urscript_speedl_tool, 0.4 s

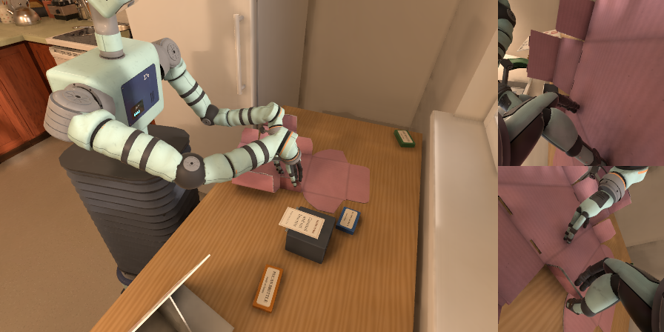R 149 657 717, 18 94 -30, 38 22 90, 24, tips 12 22 105, 18 57 105, 3 58 105. L 121 706 873, 44 88 -17, 32 2 95, 81, tips 11 11 103, 14 -89 104, 3 -90 105. Base. Camera 1497, -1 63 77, 100 2 0

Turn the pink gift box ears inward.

speedl(in_tool([-0.002, 0.004, -0.002, 0.00, 0.00, 0.00]), a=5) # right
rq_move(203) # right
set_thumb([0.000, 0.016, 0.000]) # right
set_index([0.000, -0.015, -0.001]) # right
set_middle([0.000, -0.016, 0.002]) # right
speedl(in_tool([0.001, -0.001, 0.000, 0.00, 0.00, 0.00]), a=5) # left
rq_move(0) # left
set_thumb([0.005, -0.003, 0.000]) # left
set_index([0.005, 0.002, 0.000]) # left
set_middle([0.000, 0.000, 0.000]) # left
set_base([0.000, 0.000, 0.000])
